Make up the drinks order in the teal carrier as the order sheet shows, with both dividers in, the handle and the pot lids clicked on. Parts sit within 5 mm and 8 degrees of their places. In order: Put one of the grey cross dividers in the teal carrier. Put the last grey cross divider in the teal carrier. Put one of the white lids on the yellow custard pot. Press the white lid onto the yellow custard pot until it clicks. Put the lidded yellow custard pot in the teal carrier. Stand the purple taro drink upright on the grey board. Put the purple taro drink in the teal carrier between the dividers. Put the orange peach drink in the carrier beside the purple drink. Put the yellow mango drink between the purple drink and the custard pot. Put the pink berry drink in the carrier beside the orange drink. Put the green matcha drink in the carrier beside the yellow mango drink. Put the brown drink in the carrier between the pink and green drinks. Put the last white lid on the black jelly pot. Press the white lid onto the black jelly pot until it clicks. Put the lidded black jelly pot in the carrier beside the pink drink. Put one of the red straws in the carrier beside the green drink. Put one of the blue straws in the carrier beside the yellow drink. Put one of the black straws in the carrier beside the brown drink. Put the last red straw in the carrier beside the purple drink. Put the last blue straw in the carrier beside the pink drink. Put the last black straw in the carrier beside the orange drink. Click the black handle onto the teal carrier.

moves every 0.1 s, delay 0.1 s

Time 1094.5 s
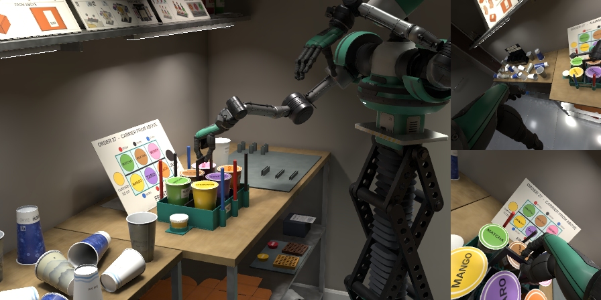C515 R479639734493600503408493538000t514539623i524553625m501552625r490543556l478541551e565604784 L564556661501600500593499536096t515512623i521394624m504394625r487393622l472396602e646540618

R501517501
R501515501
R500509500
R500503500
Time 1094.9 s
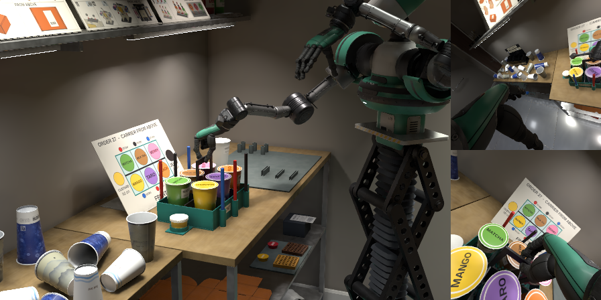C515 R479639734493600503408493538000t515540623i524554625m507553625r490543556l478541551e565605784 L564556662500600500593500536096t515512623i521394624m504394625r487393622l472396602e646540618

R500498500
R500493500
R500492500
Rt503525488i497487494m498486492
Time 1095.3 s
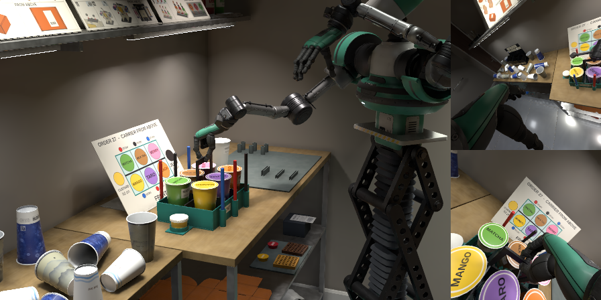C515 R479639734495600503408494538000t515539623i524554625m507553626r490543556l478541551e565605784 L562557661501600500593499536096t515512623i521394624m504394625r487393622l472396602e645540618

R500493499
hold
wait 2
Rt501514495i498494498m498493497
R500491499t500501500i500501500m501500500
